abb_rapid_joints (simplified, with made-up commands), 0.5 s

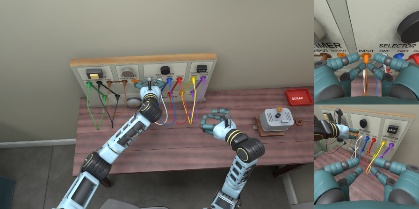R joints 19 24 30 135 64 -99 79, 469 -292 1138, 79 45 -42, 49 -87 0, 25, tips 19 -21 109, 19 21 110, -19 17 131, -19 -17 131. L joints 60 -14 -46 67 -11 -75 140, 678 -75 1070, 88 0 -47, 0 -100 0, 25, tips 19 20 109, 19 -21 109, -19 -9 131, -19 8 130. Torso joints 689. Base. Camera 86 -75 1996, 46 -3 -89, -6 -100 0
T_ROB_R: MoveAbsJ [18.8,23.9,30.0,135.0,64.1,-99.0,78.7], v10, fine, tool0;
T_ROB_R: g_MoveTo 24.9;
T_ROB_R: Set_thumb [18.6,-20.6,109.2];
T_ROB_R: Set_index [18.6,20.5,109.5];
T_ROB_R: Set_middle [-18.6,16.9,131.3];
T_ROB_R: Set_ring [-18.6,-17.1,131.0];
T_ROB_L: MoveAbsJ [59.7,-13.8,-46.3,67.0,-11.5,-75.4,139.7], v10, fine, tool0;
T_ROB_L: g_MoveTo 25.3;
T_ROB_L: Set_thumb [18.6,20.4,109.4];
T_ROB_L: Set_index [18.6,-21.1,109.4];
T_ROB_L: Set_middle [-18.6,-8.5,130.5];
T_ROB_L: Set_ring [-18.6,7.6,130.5];
Set_torso [688.5];
Set_base [0.0,0.0,0.0];

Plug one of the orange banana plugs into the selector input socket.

T_ROB_R: MoveAbsJ [18.8,24.0,30.1,135.2,64.2,-99.1,78.8], v10, fine, tool0;
T_ROB_R: g_MoveTo 25.1;
T_ROB_R: Set_thumb [18.6,-21.0,108.9];
T_ROB_R: Set_index [18.6,20.5,109.7];
T_ROB_R: Set_middle [-18.6,16.8,131.3];
T_ROB_R: Set_ring [-18.6,-17.9,131.0];
T_ROB_L: MoveAbsJ [59.4,-13.6,-46.4,67.4,-11.5,-75.6,139.7], v10, fine, tool0;
T_ROB_L: g_MoveTo 25.2;
T_ROB_L: Set_thumb [18.6,19.9,108.8];
T_ROB_L: Set_index [18.6,-21.3,109.5];
T_ROB_L: Set_middle [-18.6,-15.7,128.7];
T_ROB_L: Set_ring [-18.6,13.8,129.1];
Set_base [-0.3,0.0,0.0];
